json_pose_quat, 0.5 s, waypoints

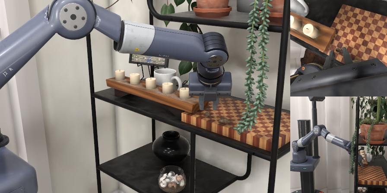R 309 641 64, -36 43 -83, 76 65 1, 26. Camera 945 -189 438, -70 64 -32, 68 73 -3
{"arm": {"position": [0.309, 0.641, 0.064], "rotation": [0.263, -0.396, -0.870, -0.127], "gripper": 0.026}}

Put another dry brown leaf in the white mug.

{"arm": {"position": [0.299, 0.653, 0.044], "rotation": [0.269, -0.396, -0.868, -0.130]}}
